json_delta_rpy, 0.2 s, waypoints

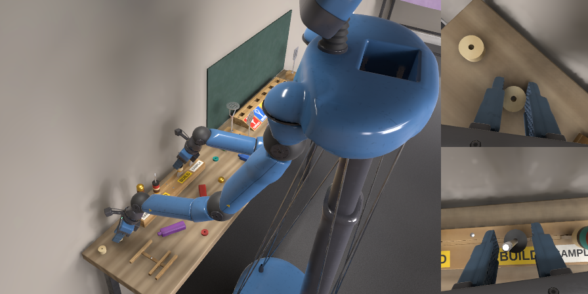R 572 -111 114, 50 -4 -87, -8 -100 0, 42. L 651 275 23, 47 18 -87, 36 -93 0, 28. Base. Camera -54 1046 1296, 27 -72 -64, -93 -38 3

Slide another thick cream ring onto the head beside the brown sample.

{"right": {"position": {"x": -25.4, "y": -2.5, "z": 13.0}, "rotation": {"roll": 0.1, "pitch": -0.5, "yaw": 0.2}}, "left": {"position": {"x": -6.3, "y": -5.4, "z": 26.5}, "rotation": {"roll": 0.1, "pitch": -1.5, "yaw": -0.3}, "grip": 0.00}, "base": {"forward": 0.1, "left": 0.1, "turn_left": 0.0}}
